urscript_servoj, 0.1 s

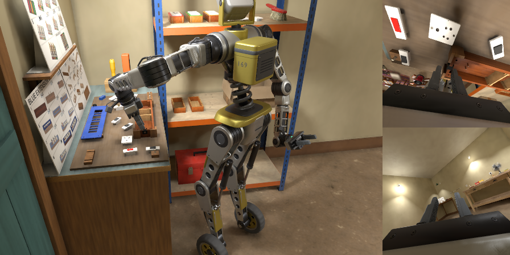R joints -21 22 -79 40 97 -102 29, -293 -202 780, -84 22 49, 12 97 -22, 40. L joints 84 109 -107 117 -79 78 -118, 199 420 918, -20 -30 -93, 84 -54 0, 24. Torso joints 463. Base. Camera -741 1078 1504, 62 -63 -47, -72 -70 -1
servoj([-0.3667, 0.3829, -1.3769, 0.7002, 1.6853, -1.7742, 0.5021]) # right
rq_move(162) # right
servoj([1.4633, 1.8975, -1.8670, 2.0505, -1.3848, 1.3646, -2.0652]) # left
rq_move(198) # left
set_torso([0.463])
set_base([0.000, 0.000, 0.0000])

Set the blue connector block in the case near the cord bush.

servoj([-0.3660, 0.3800, -1.3772, 0.6948, 1.6848, -1.7742, 0.4995]) # right
servoj([1.4705, 2.0173, -1.8422, 1.9813, -1.3696, 1.3593, -1.9886]) # left
